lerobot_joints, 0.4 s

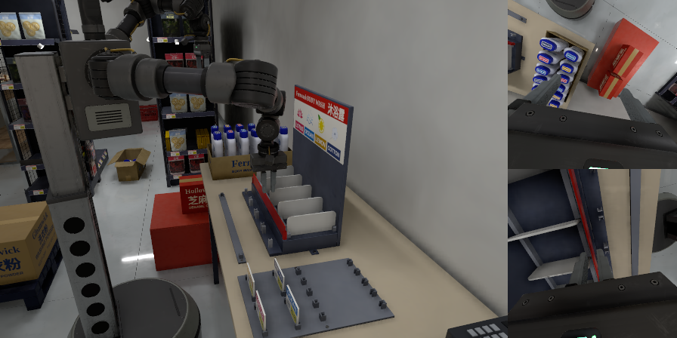R joints 89 46 -110 105 -70 -6 71, 484 -333 133, 0 0 -100, -98 21 0, 17. L joints -39 142 51 103 -78 36 145, 494 344 449, 0 0 -100, 0 100 0, 110. Torso joints 792. Base. Camera 25 -1207 607, 39 84 -38, 90 -43 -1
{"right_j1.pos": 89.5, "right_j2.pos": 46.1, "right_j3.pos": -109.6, "right_j4.pos": 105.2, "right_j5.pos": -70.5, "right_j6.pos": -5.7, "right_j7.pos": 70.5, "right_grip.pos": 16, "left_j1.pos": -39.2, "left_j2.pos": 142.1, "left_j3.pos": 50.9, "left_j4.pos": 103.2, "left_j5.pos": -77.9, "left_j6.pos": 36.0, "left_j7.pos": 145.4, "left_grip.pos": 100, "t1.pos": 791.5, "forward.pos": 0.0, "left.pos": 0.0, "turn_left.pos": 0.0}

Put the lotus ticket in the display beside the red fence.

{"right_j1.pos": 90.6, "right_j2.pos": 60.7, "right_j3.pos": -113.0, "right_j4.pos": 110.0, "right_j5.pos": -68.6, "right_j6.pos": -7.2, "right_j7.pos": 60.1, "right_grip.pos": 22, "left_j1.pos": -39.1, "left_j2.pos": 142.0, "left_j3.pos": 50.8, "left_j4.pos": 103.1, "left_j5.pos": -78.0, "left_j6.pos": 36.1, "left_j7.pos": 145.2, "left_grip.pos": 100, "t1.pos": 790.7, "forward.pos": 0.0, "left.pos": 0.0, "turn_left.pos": 0.0}
